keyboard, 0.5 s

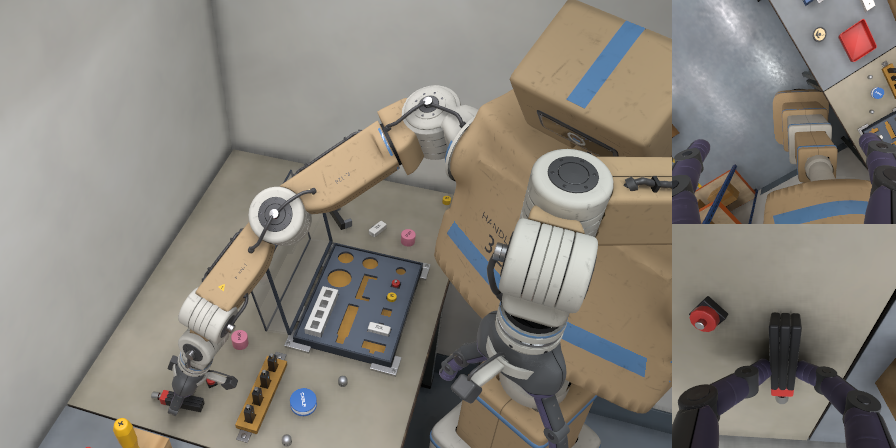R -318 1255 767, -35 93 8, -23 0 -97, 17, tips 0 -18 146, 0 16 146. L 165 694 401, -2 100 -1, -66 0 75, 126, tips 0 75 146, 0 -74 147. Base. Camera 1275, -1 71 70, 100 1 0

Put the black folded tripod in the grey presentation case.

R> d20 r62 w4 q5 x16 thumb 0 8 -4 index 0 -9 -7
